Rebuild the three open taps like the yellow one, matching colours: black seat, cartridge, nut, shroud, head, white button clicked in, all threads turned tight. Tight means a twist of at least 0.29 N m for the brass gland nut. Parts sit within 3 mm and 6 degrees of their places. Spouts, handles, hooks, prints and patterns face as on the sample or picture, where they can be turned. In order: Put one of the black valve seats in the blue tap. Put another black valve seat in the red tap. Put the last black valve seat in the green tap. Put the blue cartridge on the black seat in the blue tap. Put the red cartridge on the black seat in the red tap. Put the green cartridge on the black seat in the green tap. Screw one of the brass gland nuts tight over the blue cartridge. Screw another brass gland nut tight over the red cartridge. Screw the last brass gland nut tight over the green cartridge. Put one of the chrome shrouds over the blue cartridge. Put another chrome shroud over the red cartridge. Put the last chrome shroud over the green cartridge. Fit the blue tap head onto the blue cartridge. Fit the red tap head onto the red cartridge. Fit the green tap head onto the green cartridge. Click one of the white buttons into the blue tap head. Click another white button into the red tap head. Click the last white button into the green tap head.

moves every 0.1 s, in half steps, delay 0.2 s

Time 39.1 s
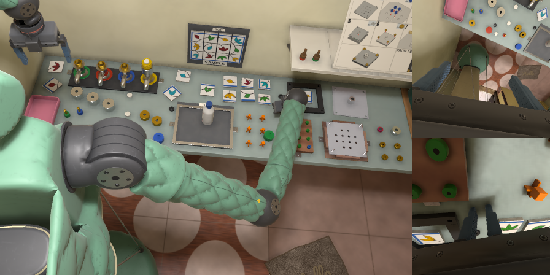C561 R610847473494594534401500484017e564779338 L405714427500600500600500509110e349559372

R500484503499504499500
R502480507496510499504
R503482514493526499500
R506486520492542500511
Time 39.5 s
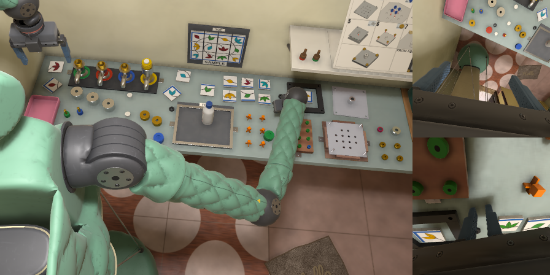C561 R610845474496594533401500487017e565778339 L405714427500600500600500509110e349559372

R506492523487558502500
R508494527486570503518
R509494531485580505500
R508496532485584507506
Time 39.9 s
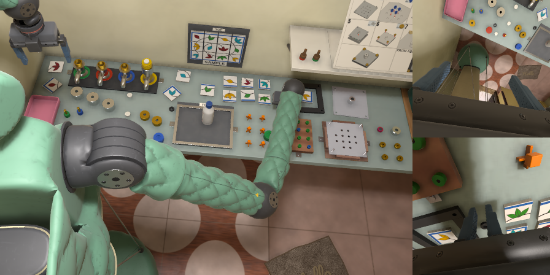C561 R612844479506597524403500526034e562780348 L405714427500600500600500509110e349559372

R506496534485588510500
R506496534486590512500
R503496531489584512500
R502494530492574511500
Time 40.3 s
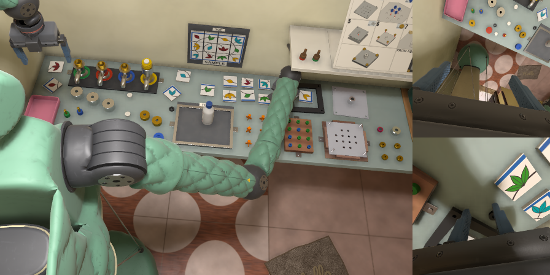C561 R614844486509599508436499577040e556783366 L405714427500600500600500509110e349559372

R501494525495562511500
R500494523496550510500
R499496516499530507500
R497496509500514506500
